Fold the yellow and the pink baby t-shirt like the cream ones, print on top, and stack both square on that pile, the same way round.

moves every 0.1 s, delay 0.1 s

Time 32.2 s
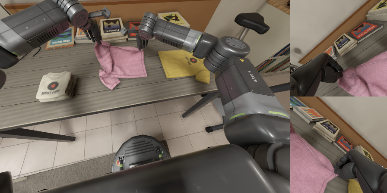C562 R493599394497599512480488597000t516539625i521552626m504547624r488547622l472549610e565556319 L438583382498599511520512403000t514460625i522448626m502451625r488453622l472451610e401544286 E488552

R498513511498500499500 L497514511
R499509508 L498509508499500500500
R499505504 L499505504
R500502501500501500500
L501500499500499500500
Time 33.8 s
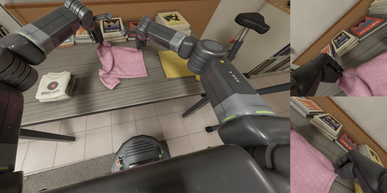C562 R491609405499600508480492598000t516540625i521552626m504547624r488547622l472549610e552559320 L435593395498600508521508403000t514460625i522448626m502451625r488453622l472451610e413549292 E488552

R499510504 L499512502501500500500
R500509501502500500500 L500512494503500501500
R500508499503500501500 L501512486505500501500
R500508497504500501500 L502513480506500501500e475503488
R501507497504500501500 L503513478506500501500e476502487
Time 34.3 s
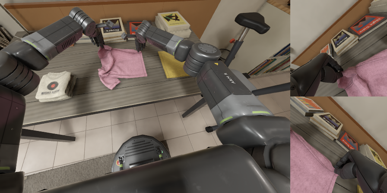C562 R491613406498599511480489597000t516540625i521552626m504547624r488547622l472549610e552561319 L435599392497599514521514403000t514460625i522448626m502451625r488453622l472451610e407552289 E488552

R501506498503500501500 L504514479504500501500
R501506498502500501500 L504515481503500501500
R501506498502500500500 L504515483502500500500
R501505496502500500500 L503515483502500500500
R501504496502500500500 L503514484
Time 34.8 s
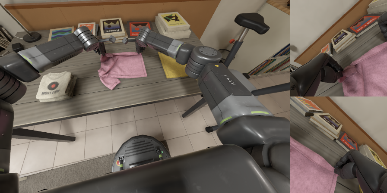C562 R491616406497599515480484597000t515540625i521552626m504547624r488547622l472549610e554564319 L437606383496598520520520404000t514460625i522448626m502451625r488453622l472451610e399556284 E488552

R501504495 L503515484
R502505496 L503516485
R501505496 L503516487
R501505496 L503516489
R501504496 L502514490
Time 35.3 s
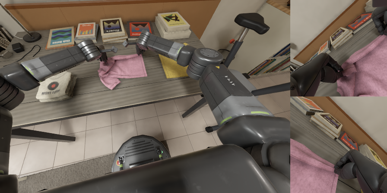C562 R491618404497599516480483597000t515540625i521552626m504547624r488547622l472549610e556565319 L438613377496598520520520404000t514460625i522448626m502451625r488453622l472451610e396560282 E488552

R501504496 L501512491
L501509494e499500499
R501502498 L501505497e500497501
hold
hold
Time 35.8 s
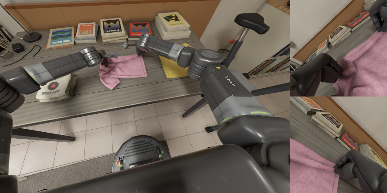C562 R492620403497599516480483597000t515540625i521552626m504547624r488547622l472549610e557566319 L439617374496598520520520404000t515460625i522448626m502451625r488453622l472451610e395561281 E488552

hold
hold
L501500498t505466483i497520491m502507496r500498500l500498500
L501501497t502487494i498502499m502495499r500493500l498491501
L501501496t501512500i499485500m501481501r499477500l499479501
L500501496499500500500t501522500i500479499m501482500r499475500l500477500
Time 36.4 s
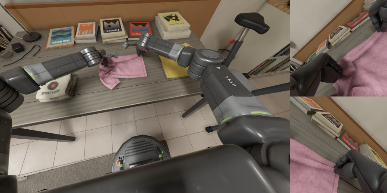C562 R492619403497599516480483597000t515540625i521552626m504547624r488547622l472549610e557565319 L439617374496598520520520404000t514459623i521444627m503444625r487444622l470441611e395561281 E488552

L500500496498500500500t501526500i500479498m501485499r500482500l501485499
L501499496497500500500t500514500i500488499m501489500r501492499l502493499
L501499496497500499500t500504500i500497500m500494500l501496499
L502499496497500499500
L501499496t500499500r500499500
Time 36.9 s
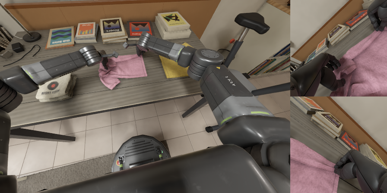C562 R492619403497599516480483597000t515540625i521552626m504547624r488547622l472549610e557565319 L439616372497599515520516403041t515482624i521425625m504426625r488426621l472424609e395560281 E488552

L501498496498500500500
L501497496498500499500
L501496497497500499500
L500493498497500500500
L500489499497500500500
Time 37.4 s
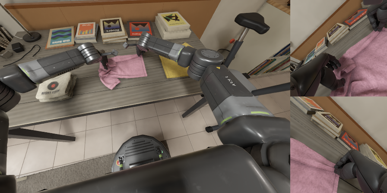C562 R492619403497599516480483597000t515540625i521552626m504547624r488547622l472549610e557565319 L440615371497599511520511403040t515481624i521426625m504426625r488425621l472423609e395559281 E488552

L500485500
L500484499498500499500
L499488499
hold
L500500499
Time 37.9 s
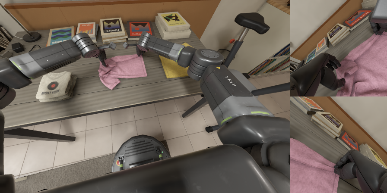C562 R492619403497599516480483597000t515540625i521552626m504547624r488547622l472549610e557565319 L439608371498600508521509403040t515481624i521426625m504426625r488425621l472423609e394556281 E488552

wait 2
L498497499
L494493500499500500500
L489488500
L486486500498500500500e496487498
L483487500498500500500
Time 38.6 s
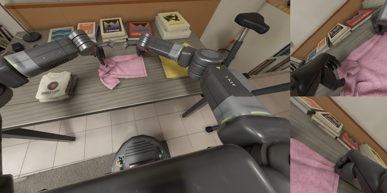C562 R492619403497599516480483597000t515540625i521552626m504547624r488547622l472549610e557565319 L436605371498600507521507402040t515481624i521426625m504426625r488425621l472423609e393553280 E488552

L481490500498500500500
L478494500498500499500
L477495499498500499500
L476497499498500500500
L475498498498500500500
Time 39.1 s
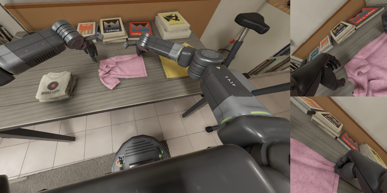C562 R492619403497599516480483597000t515540625i521552626m504547624r488547622l472549610e557565319 L427601371499600504521504402040t515481624i521426625m504426625r488425621l472423609e390551278 E488552

L476499498498500500500
L477500498498500500500
L482500498
L487500498499500500500
Le500495500
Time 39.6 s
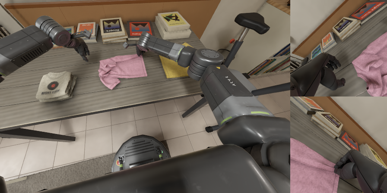C562 R492619403497599516480483597000t515540625i521552626m504547624r488547622l472549610e557565319 L415600370499600500521500402040t515481624i521426625m504426625r488425621l472423609e386551274 E488552

L498500499
L501500500
hold
hold
hold
